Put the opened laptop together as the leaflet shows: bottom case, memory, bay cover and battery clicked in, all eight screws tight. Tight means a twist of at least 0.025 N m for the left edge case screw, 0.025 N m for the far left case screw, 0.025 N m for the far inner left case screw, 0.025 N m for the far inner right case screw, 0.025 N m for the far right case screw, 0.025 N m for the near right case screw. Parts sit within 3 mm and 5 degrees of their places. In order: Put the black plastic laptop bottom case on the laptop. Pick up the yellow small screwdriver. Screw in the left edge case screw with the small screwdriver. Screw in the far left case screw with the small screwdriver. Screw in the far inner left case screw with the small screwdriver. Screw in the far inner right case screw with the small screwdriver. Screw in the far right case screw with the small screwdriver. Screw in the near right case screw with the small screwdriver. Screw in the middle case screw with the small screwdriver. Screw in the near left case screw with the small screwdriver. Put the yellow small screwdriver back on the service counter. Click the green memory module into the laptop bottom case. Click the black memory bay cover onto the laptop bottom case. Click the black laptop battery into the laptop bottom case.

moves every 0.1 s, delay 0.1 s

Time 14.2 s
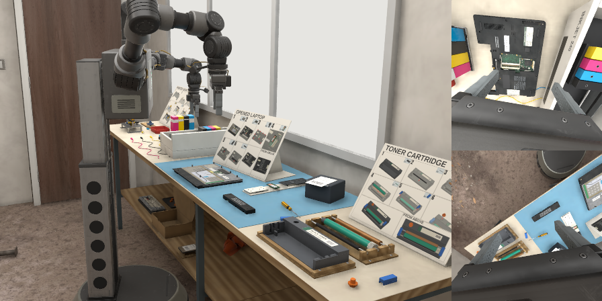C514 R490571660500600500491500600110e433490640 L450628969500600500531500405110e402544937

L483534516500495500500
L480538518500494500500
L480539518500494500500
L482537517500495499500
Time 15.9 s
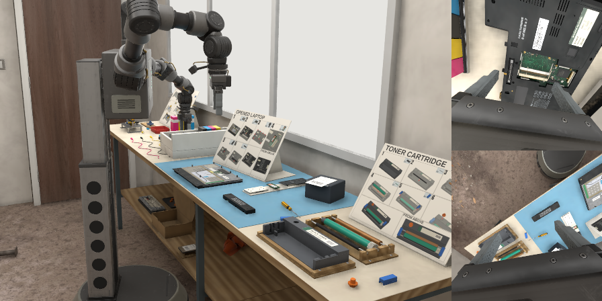C514 R490571661500600500491500600110e433490640 L435657983500600500545500411110e409555935

L512515505
L511515505501500500500
L507515504
L502512502
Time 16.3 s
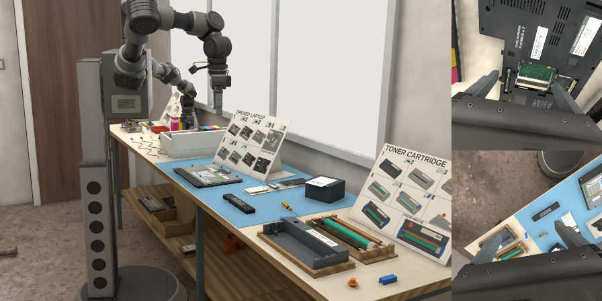C514 R490571661500600500491500600110e433490640 L439663985500600500545500411110e416561933

L499507501
L500503500
hold
L500501500500500500460
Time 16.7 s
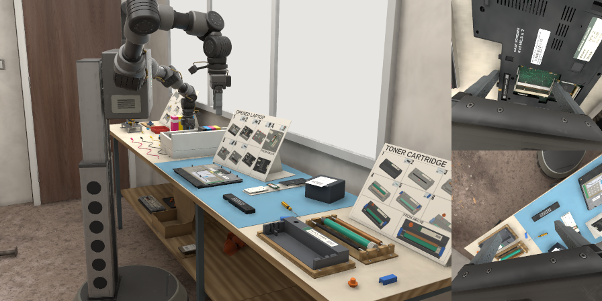C514 R490571660500600500491500600110e433490640 L440666985500600500545500411110e418565931

L500501500500500500460
L500500500500500500460
hold
L500500501501500500490
L500500501501500500490
L500500501501500500490
hold
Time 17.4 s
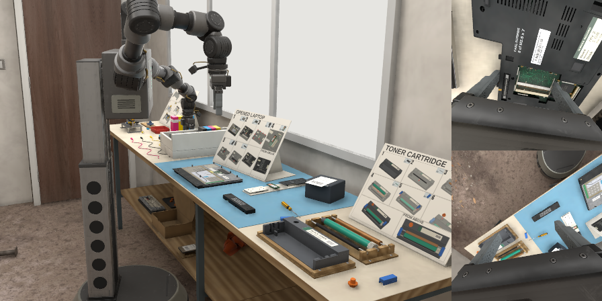C514 R490571660500600500491500600110e433490640 L440666985500600500545500411105e418565931

hold
R500498500 L500499501
R500493500e500493500 L500494501e500494500
R500486500e500486500 L500485501e500486500
R500479499e500479500 L500476499e499478501
R499474498e499475501 L499469499e497472502
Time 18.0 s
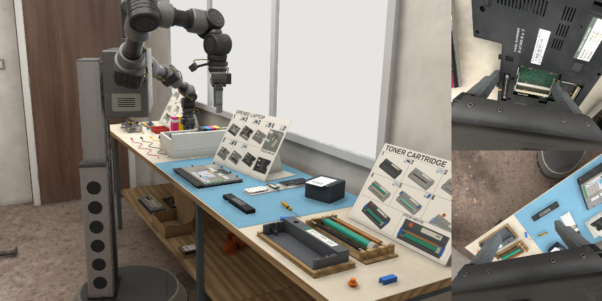C514 R491568661500600500491500600110e433488640 L440664986500600501545501411105e418563931

R498473497e499474502 L499465498499499499500e496468503
R499476498e499476501 L499468498e498471502
R500478499e500478500 L500473498499500499500e499475501
R500478499e500478500 L500475499e500477500
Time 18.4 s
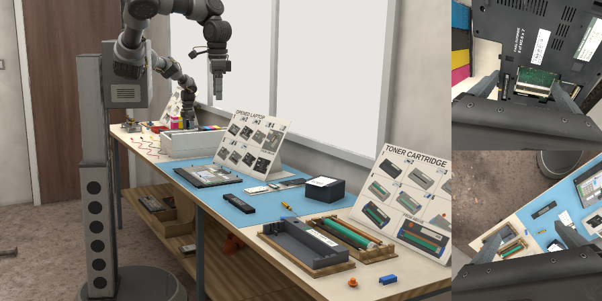C514 R490558661500600500491500600110e432478640 L440653986500600500545501411105e417551932

R500478499e500477500 L500474499e500476500
R499478498e500477500 L500474499e500476500
R499478498e500477500 L500473499e500475500
R499478498e500478500 L500474499e500476500
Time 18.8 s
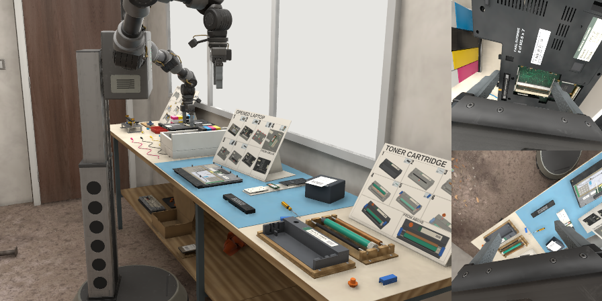C514 R491548661500600500491500600110e432468640 L440643986500600500545500411105e417542932

R500480499e501479499 L500476499e501478500
R500486499e502483498 L500483499e502484498
L500490498e501495498
L500495498e501500500
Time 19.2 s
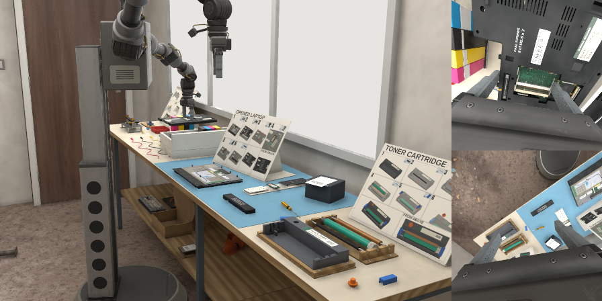C514 R490540661500600500491500600110e433460640 L440635986500600500545500411105e418534932

Le499499501
hold
hold
hold
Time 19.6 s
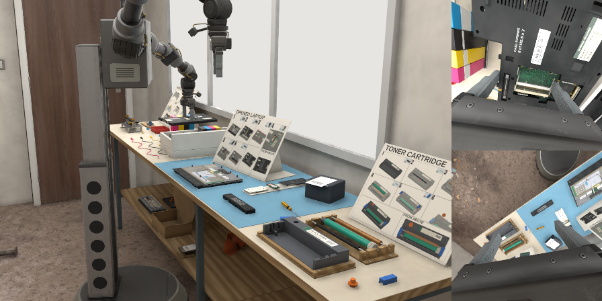C514 R491540661500600500491500600110e433459640 L440635986500600500545500411105e418535931

L499492499
L498487498
L497480495499499499500
L497475490499498499500
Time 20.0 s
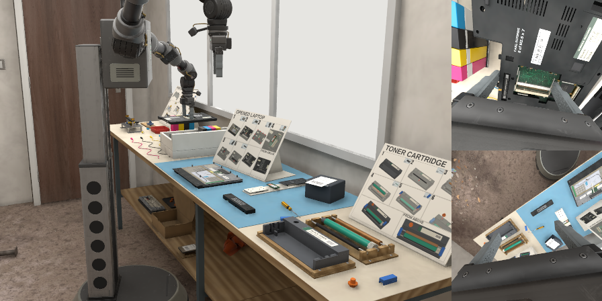C514 R491540661500600500491500600110e433459640 L440633985500600500545501411105e417533932

L496472482499496499500
L497473473499494499500
L497476463499492499500
L499481455498490499500
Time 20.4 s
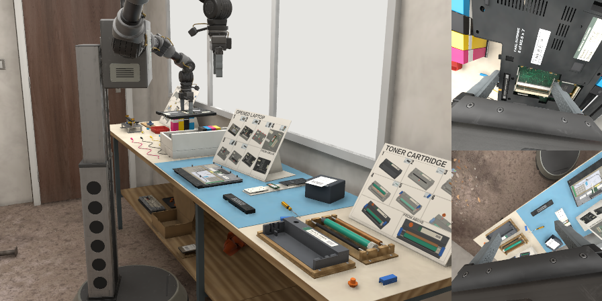C514 R490540661500600500491500600110e433459640 L438623978500600501551501414105e405522936

L500487448498488499500
L501492443498487499500
L502495441498487500500
L502496441498487500500
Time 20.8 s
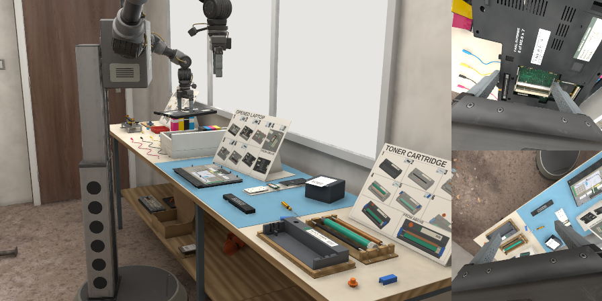C514 R490540661500600500491500600110e433459640 L438620957500600501566500425105e391517937

L502496440498487500500
L502497441498487499500
L504497440498487499500
L505497442498487500500
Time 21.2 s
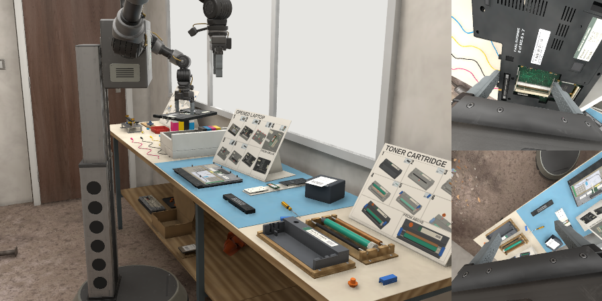C514 R490540661500600500491500600110e433459640 L439619934500600500580500440105e387517937

L506497441498487500500
L507498441499487500500
L508498441499487500500e536505499
L509498442499486500500e544503496
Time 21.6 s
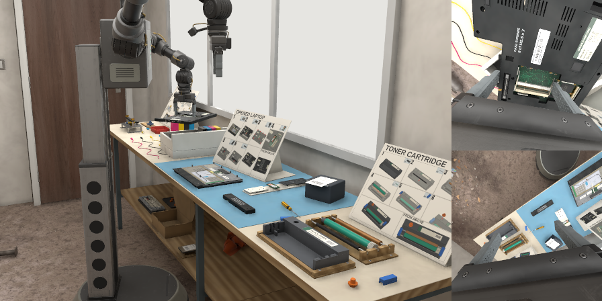C514 R490540661500600500491500600110e433459640 L441619911500600500590500457105e395518937

L511497443499486499500e549504493
Re499502500 L511498442498486499500e555509489
Re499502499 L512498443498486499500e559511484
L513498443498485500500
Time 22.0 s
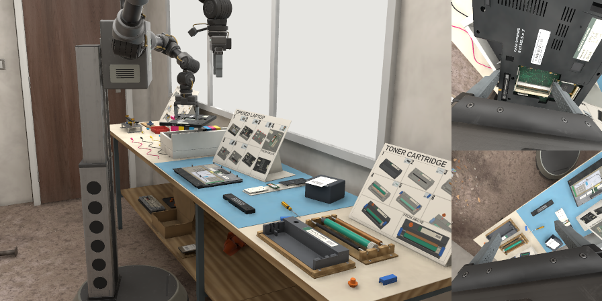C514 R490540661500600500491500600110e433460640 L446620888500600500597500478105e415521934

L513498444499486500500
L514499444499486499500
L515499443500486499500
L515500443500486499500
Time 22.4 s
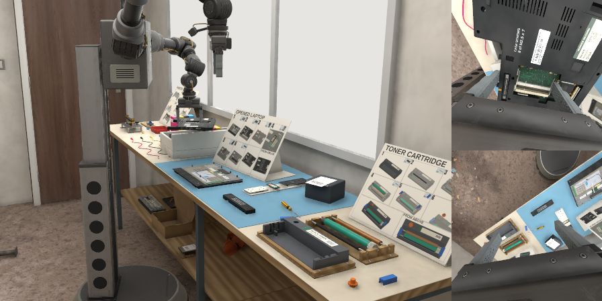C514 R491540661500600500491500600110e433460640 L451620866500600499600500500105e442526923

L515500443499487499500
L514502444499487499500e551505441
L513503445500487499500e549498436
L513505445500489499500e543497434
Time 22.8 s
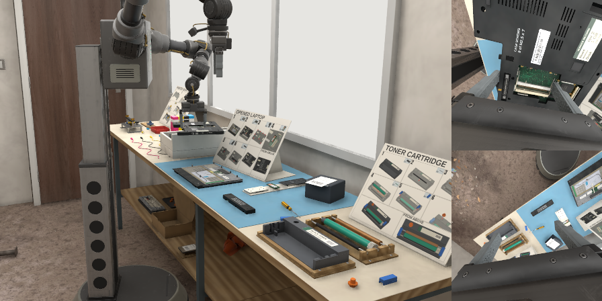C514 R491540661500600500491500600110e433460640 L457622843500600499598500520105e466530901

R499500499 L512508445500491499500e533506439
L512510446499492499500e523511442
L511511446499494499500e518512443
L511513447500496499500e514513444
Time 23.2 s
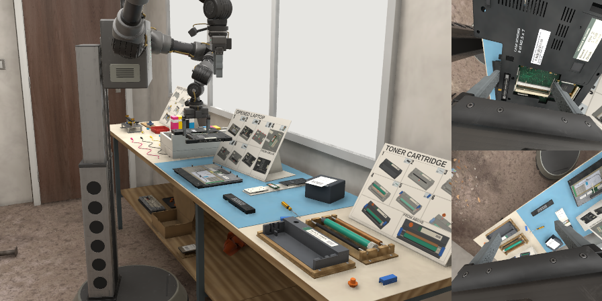C514 R491540660500600500491500600110e433460640 L463627821500600499594500534105e480532876

L510515448500497499500e509515445
L509516449500496499500e504518449
L508518452500496499500e501518453
L508520457500497499500e498518457
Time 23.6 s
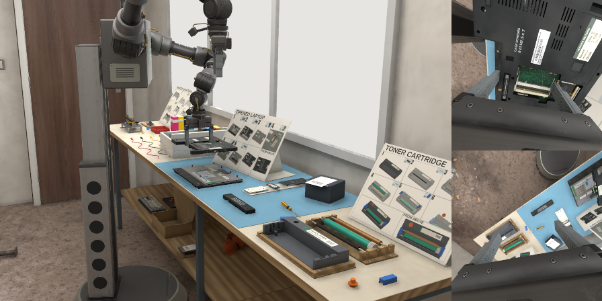C514 R491540660500600500491500600110e433460640 L467634799500600499592501539105e484539855

L507523465500498499500e495518464
L505525474500498499500e493519472
L503526484e491522483
L502525491
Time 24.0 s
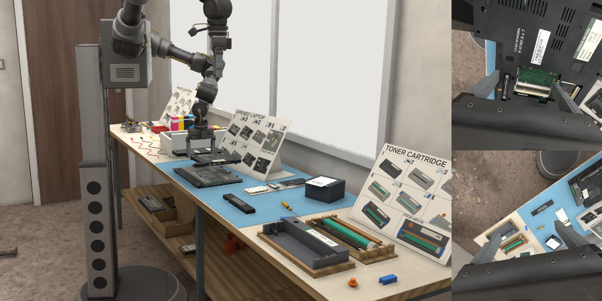C514 R491540660500600500491500600110e433460640 L469645786499600499591501542105e482547840

L501522497
L500517500
L500511501
L500506500
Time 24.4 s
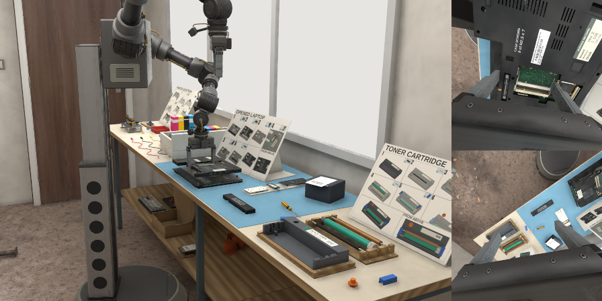C514 R491540660500600500491500600110e433460640 L469654784500600499591501542105e479555837

hold
hold
L500497501501499499500
hold
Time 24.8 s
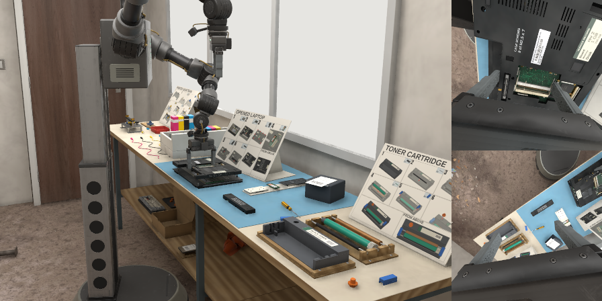C514 R491540660500600500491500600110e433460640 L470656784500600499591501542105e478556837

hold
L499498500
L500500501501499499500
L501502502501498499500
L501503503501498499500
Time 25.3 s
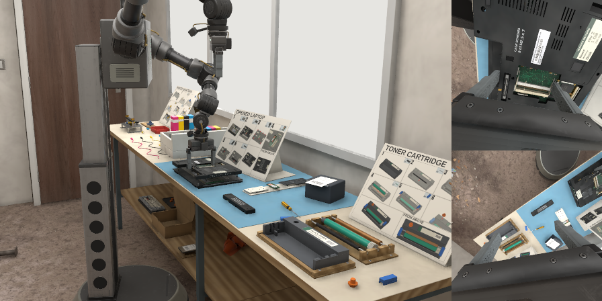C514 R491540660500600500491500600110e433460640 L470656784500600500590500543105e478556837

L501503502
L500503501
L500503500
L500503500
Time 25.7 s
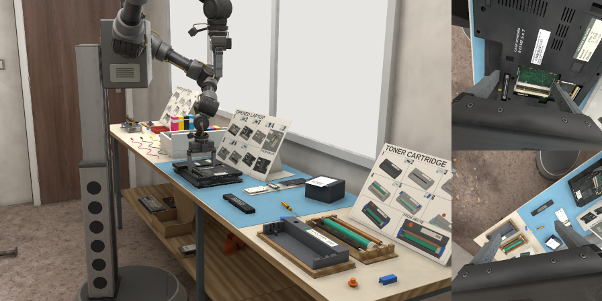C514 R491540660500600500491500600110e433460640 L470658785500600500589500545105e477558837

L500502500
L500502500
L499502500
L500502500
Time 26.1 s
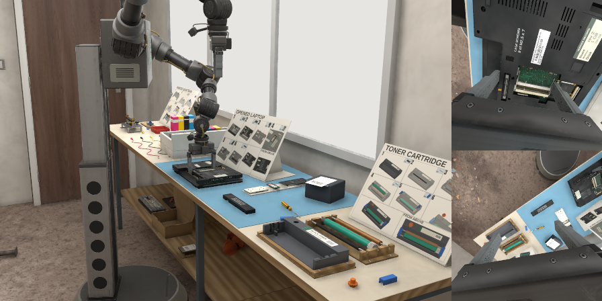C514 R491540660500600500491500600110e433460640 L470660785500600500589500545105e476559837

L500502500
L500503500500499499500
L499504500
L500497500
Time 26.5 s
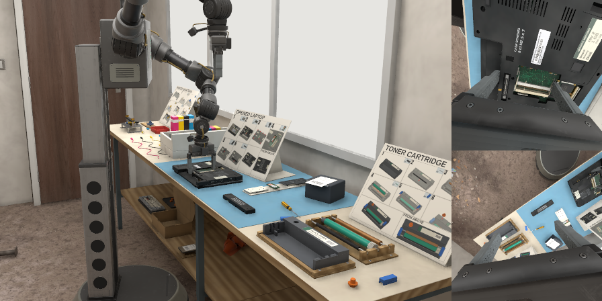C514 R490540660500600500491500600110e433460640 L470661785501600501589499545105e476560836

hold
hold
hold
hold
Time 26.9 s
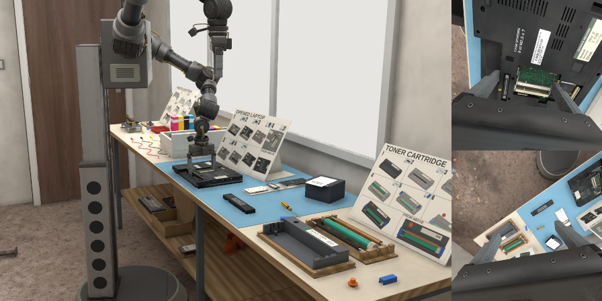C514 R491540660500600500491500600110e433460640 L470661785500600501589499546105e476560836

hold
L500497500
L500496500
L500496500500501500500
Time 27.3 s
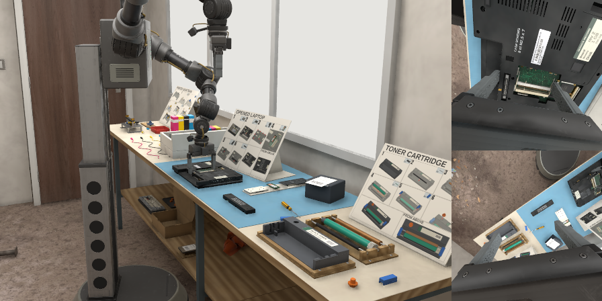C514 R490540660500600500491500600110e433460640 L470661784500600501589499545105e476560836

L500496500
L500496500500501499500
hold
L500499501
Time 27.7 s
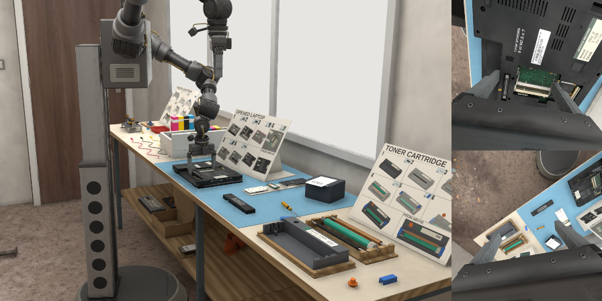C514 R491540660500600500491500600110e433460640 L470661784500600500590500544105e476560837

L500501501
L499501500
L499500500
hold
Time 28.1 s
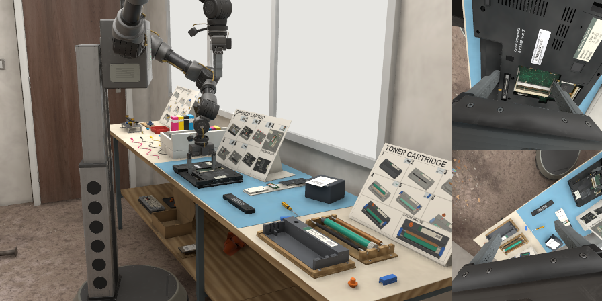C514 R491540660500600500491500600110e433460640 L470661785500600501590499544105e476560836

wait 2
L500500500
L500501500
L500503500
L500504500
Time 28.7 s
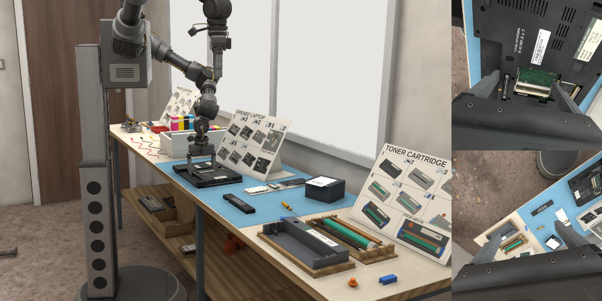C514 R490540660500600500491500600110e433460640 L470661785501600501590499544105e476560836

L500506500
L500507500
L500509500
L500510500
hold
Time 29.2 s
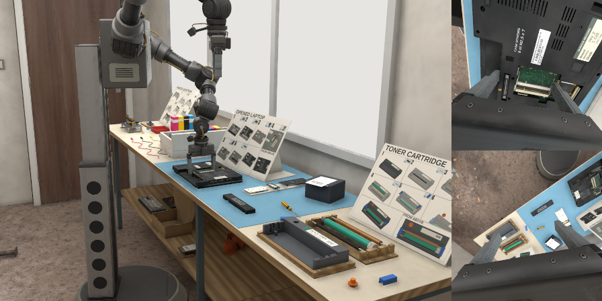C514 R490540661500600500491500600110e433460640 L470662785501600500590499544105e476560836

hold
L500506500
L500506500500500501510
L500502500
L500500500
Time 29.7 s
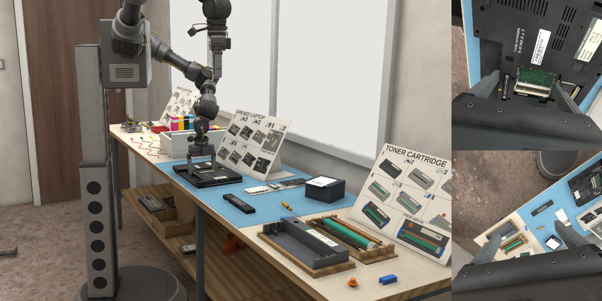C514 R490540660500600500491500600110e433460640 L470662785501600500590499544105e476560837

L500499500
L500497500
L499489501
L499480501
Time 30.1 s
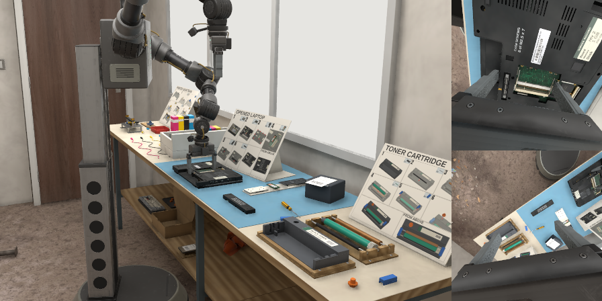C514 R491540660500600500491500600110e433460640 L470661784500600500590500544110e476560837

L500478500
L500482500
L500490500
hold
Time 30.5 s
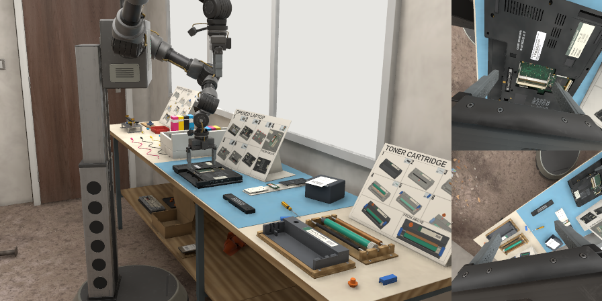C514 R490540660500600500491500600110e433460640 L470654785500600500590500544110e478556838

hold
L500500500
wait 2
L501486501e506488501
L504472504500502500500
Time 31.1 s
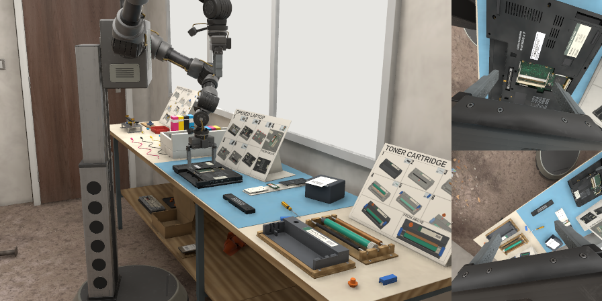C514 R490540660500600500491500600110e433460640 L470653785500600500590500544110e478556838

L514462512500510500500
L525460521500520500500
L532460527500525500500
L534461529500526500500
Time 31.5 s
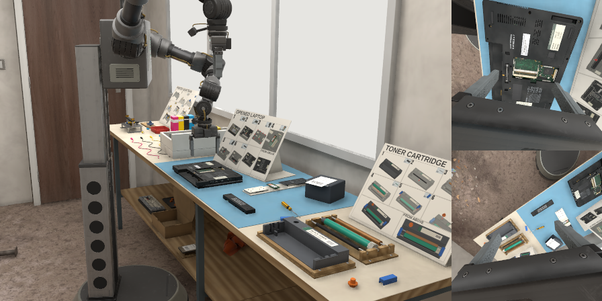C514 R490540660500600500491500600110e433460640 L475639789500600500595500532110e483544843

L534461529500526500500
L533461529500526500500e505456526
L530460530500527500500
L527459532500527500500
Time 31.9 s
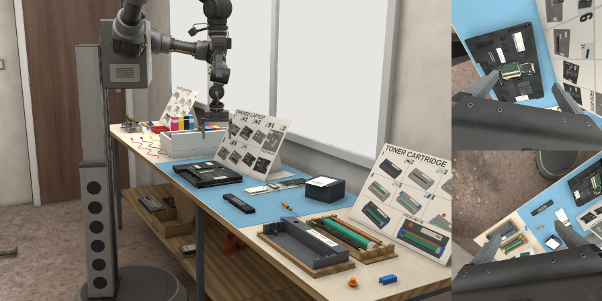C514 R490540661500600500491500600110e433460640 L489623801501600500600499495110e486527855

L522458534500528500500
L518457537500529500500
L511457538500529500500
L506457539500528500500
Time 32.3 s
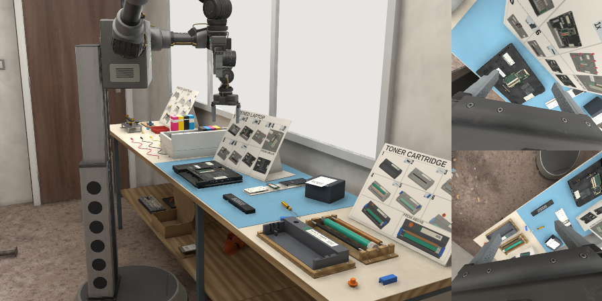C514 R490540660500600500491500600110e433460640 L498606814500600499590499457110e485511868

L499457541501528500500
L494459541501528500500e478464537
L489460541500527500500e474465537
L485461541500526501500e471466535
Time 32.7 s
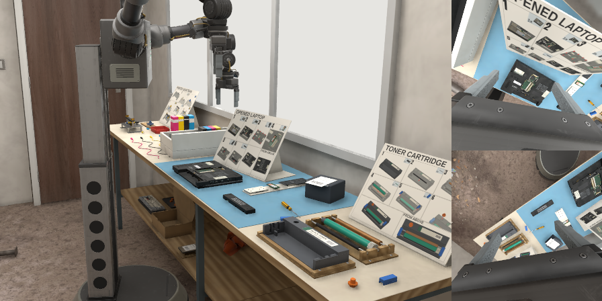C514 R490540660500600500491500600110e433460640 L499589831501600500566499425110e477496883

L483461541500526501500e466462534
L482461540500526500500e463464532
L483464538501524500500e464472529
L485467534501521500500e467480526
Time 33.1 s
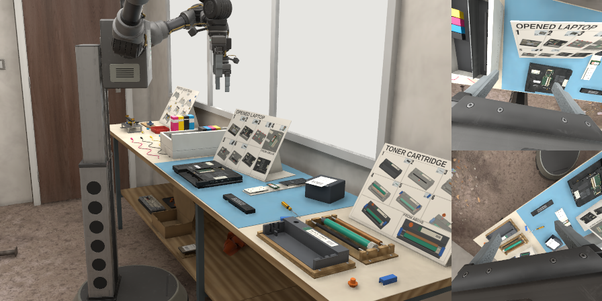C514 R490540661500600500491500600110e433460640 L493573847500600499534499406110e464481897

L489475526500516501500e474486519
L493483518500511501500
L497493509501506500500
L499498503501502500500
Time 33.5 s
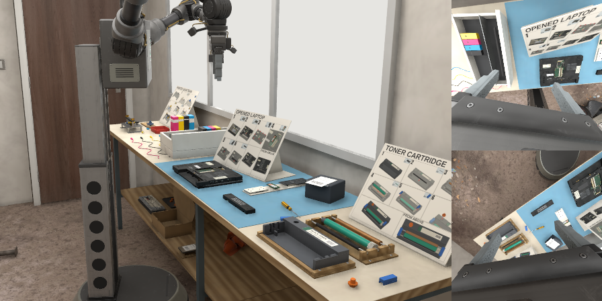C514 R490540661500600500491500600110e433460640 L487562858500600499511499401110e452475906

hold
hold
hold
B500500501
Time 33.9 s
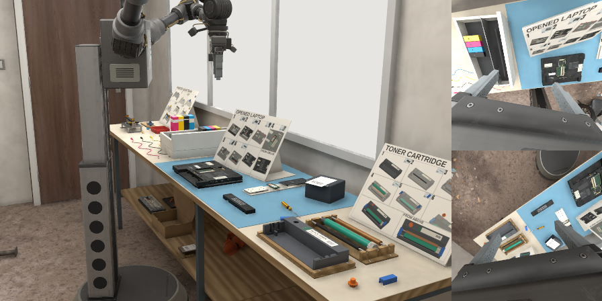C514 R490540660500600500491500600110e433460640 L487562859500600500509500400110e452475906

B500500505
B499500511
B498500518
B498500524
